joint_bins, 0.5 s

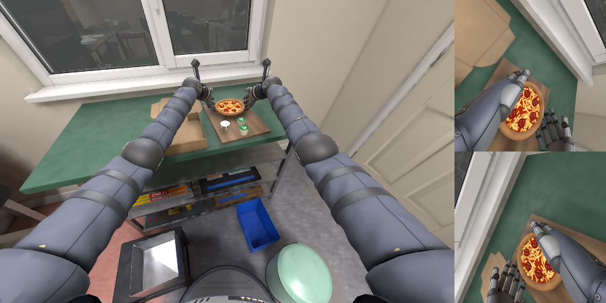R joints 76 1 -29 27 55 -51 82, 841 -33 101, 31 91 -26, 68 -41 -61, 30, tips 55 104 75, 27 143 97, 5 154 102, -18 145 97, -40 123 85. L joints 74 0 -34 34 46 -50 97, 839 8 101, 39 -88 -27, -64 -47 61, 29, tips 56 -104 74, 27 -144 96, 4 -153 102, -18 -145 98, -39 -120 88. Torso joints 580. Base. Head 0 46. Camera 131 0 443, 70 0 -72, 0 -100 0

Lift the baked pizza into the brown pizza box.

128 124 127 128 125 130 132 78 128 128 128 128 128 128 128 128 128 127 129 127 128 128 128 131 122 128 120 127 132 129 78 128 128 128 128 128 128 128 128 128 128 128 128 128 128 127 128 128 128 128 128 128
